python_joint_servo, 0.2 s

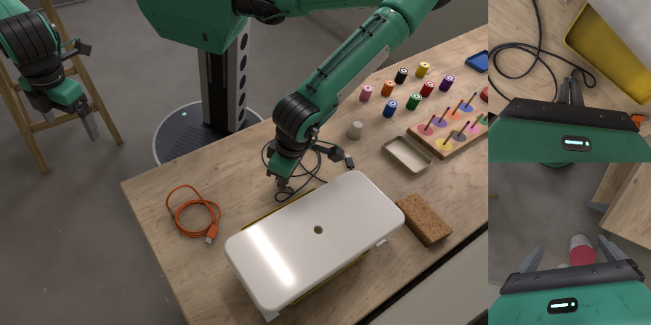R joints 101 12 -88 78 -81 96 -114, 629 15 126, 0 0 -100, 0 100 0, 110. L joints -28 119 11 111 109 -63 111, 491 464 14, 0 0 -100, 99 -11 0, 4. Torso joints 479. Camera 956 550 664, -58 -23 -78, -41 91 3
right.servo_j([1.756, 0.212, -1.536, 1.353, -1.411, 1.681, -1.990])
right.gripper.move(0.110)
left.servo_j([-0.495, 2.084, 0.198, 1.939, 1.902, -1.105, 1.933])
left.gripper.move(0.004)
torso.move(0.479)

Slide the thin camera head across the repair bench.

left.servo_j([-0.563, 2.155, 0.253, 1.934, 1.940, -1.061, 2.066])
left.gripper.move(0.000)
